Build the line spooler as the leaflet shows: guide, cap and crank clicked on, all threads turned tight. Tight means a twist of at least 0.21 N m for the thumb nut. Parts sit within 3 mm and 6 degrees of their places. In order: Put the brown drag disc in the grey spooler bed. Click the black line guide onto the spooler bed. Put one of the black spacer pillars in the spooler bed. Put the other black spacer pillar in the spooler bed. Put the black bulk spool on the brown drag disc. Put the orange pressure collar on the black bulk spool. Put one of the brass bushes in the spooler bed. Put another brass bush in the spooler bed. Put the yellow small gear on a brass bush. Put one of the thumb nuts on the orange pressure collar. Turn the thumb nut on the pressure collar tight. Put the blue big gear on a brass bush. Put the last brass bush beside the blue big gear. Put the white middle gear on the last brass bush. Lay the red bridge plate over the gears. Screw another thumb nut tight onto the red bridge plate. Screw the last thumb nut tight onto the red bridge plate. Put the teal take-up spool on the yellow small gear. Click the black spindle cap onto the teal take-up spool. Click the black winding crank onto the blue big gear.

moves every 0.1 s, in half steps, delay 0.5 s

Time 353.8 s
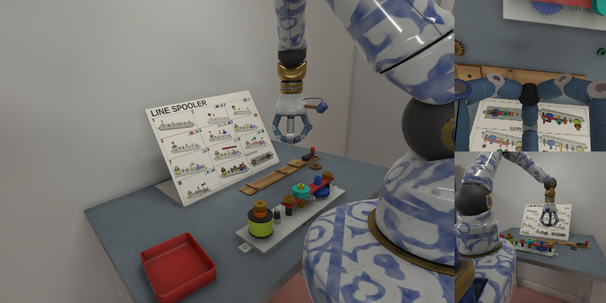C520 R542562423500600501404500473016t500482632i514508631m487507631e529454355

R499544465
R500528488
R500510496499500502500
R500500500t500510494m508493494
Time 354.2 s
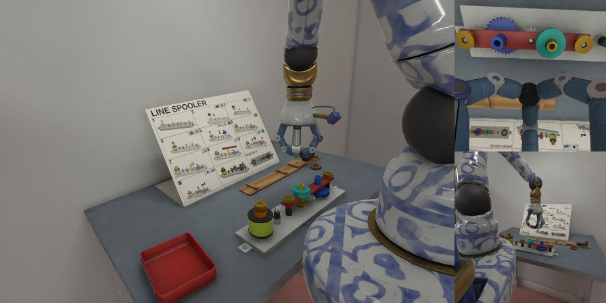C520 R541564400500600502402500480016t500482632i514507631m487507631e536446339

hold
R499500502
R501506503e486508504
R503512506498500499500e480512512
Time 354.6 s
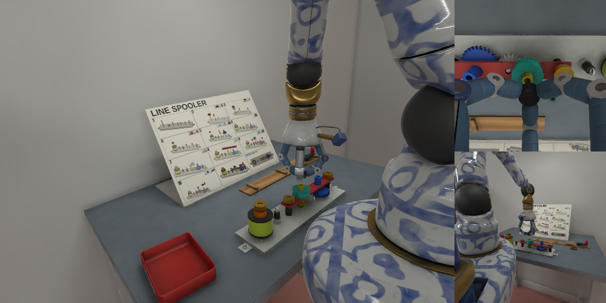C520 R540571390501600500401501483016t500482632i514507631m488507631e535446338

R502516505
R500516504
R502514501
R500510500
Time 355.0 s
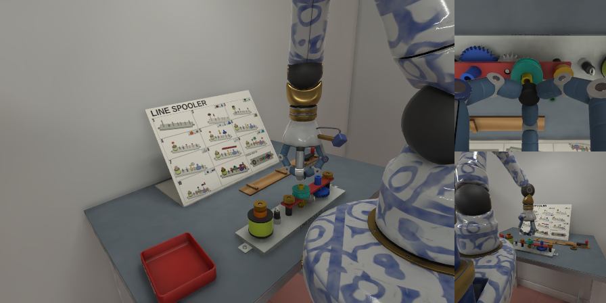C520 R540572390500600500401500483016t500482632i514507631m488507631e536446339

R500504500
hold
hold
hold
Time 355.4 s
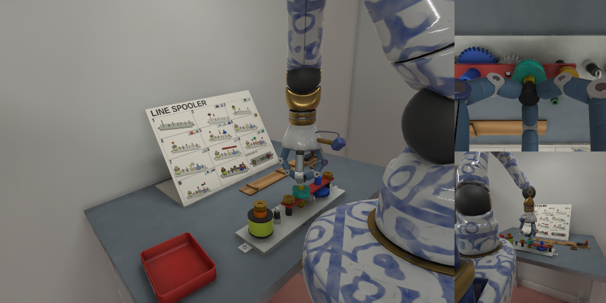C520 R541575391500600499401500483016t500482632i514507631m487507631e532448342

R500500500501500498500
R500502500
R499504497499502497500
R501504498
R500504500500500500500
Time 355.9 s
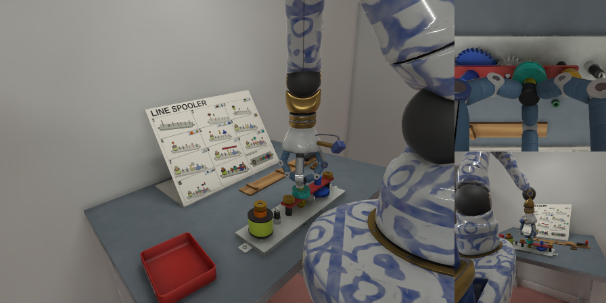C520 R541576391500600499401500483016t500482632i515507631m487507631e532449343

R500504500
R500506500t500510493m507493494
R500506500
R500504500
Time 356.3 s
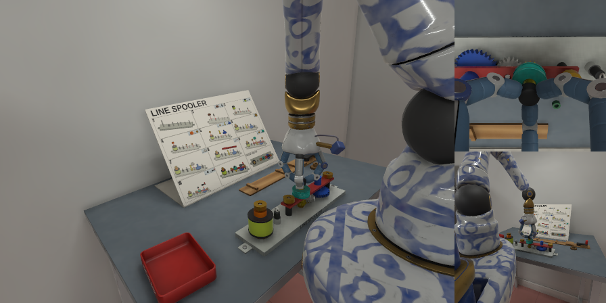C520 R541577391502600499401502484016t500482632i515507631m487507631e531449343

R500504500
hold
hold
R500500500
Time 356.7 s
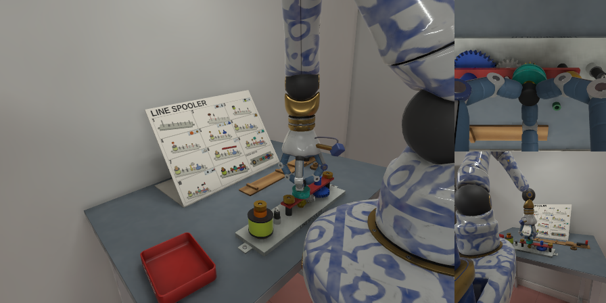C520 R541578391502600499401502484016t500482632i514507631m487507631e530450343

hold
hold
R500504500t500515490i484488486m514490490
R500508500t500517488i482487483m516489487
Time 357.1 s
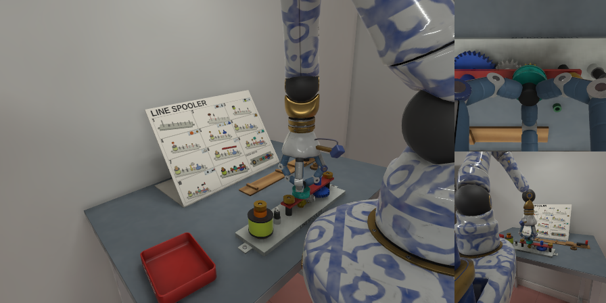C520 R541579391502600499401502484016t500482632i514507631m487507632e530450344

R500510500i481487483m517488487
R500512500
R500514500
R500514500t500516490i480489484m520489483
hold
R500514500
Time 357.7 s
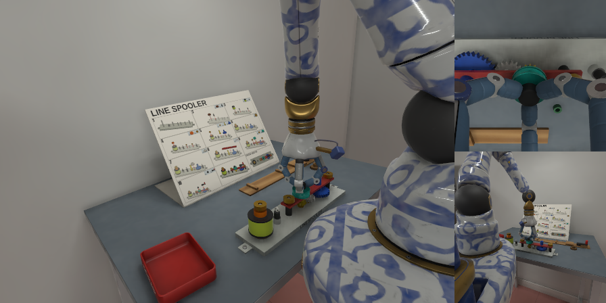C520 R541580391502600499401501484016t500482632i514507631m487507632e529450345

hold
hold
R500506500
R500500500
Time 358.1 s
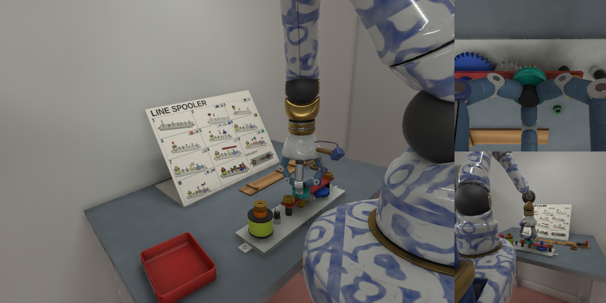C520 R541580391502600500401501483017t500483631i514508631m486507631e529451346

R500496500
R500494500
R499494502
hold
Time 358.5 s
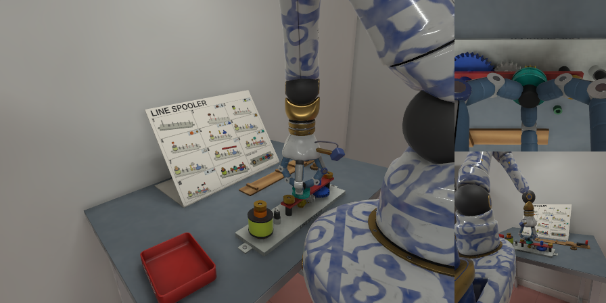C520 R541580391502600500401501483017t500483631i514508630m486507631e529451346

Rm522490482
hold
hold
R500502500
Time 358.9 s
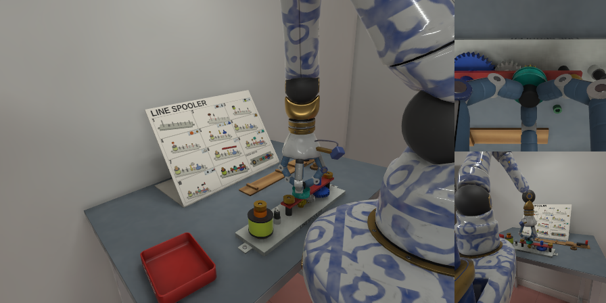C520 R541579391502600499401502484016t500483632i513508631m486506632e530450345

Rt500511492i485490488m517491487
Rt500504498i494496497m506497497
Rt500499500i500500501m500500501
R500498500t500499500i501501500m499501500
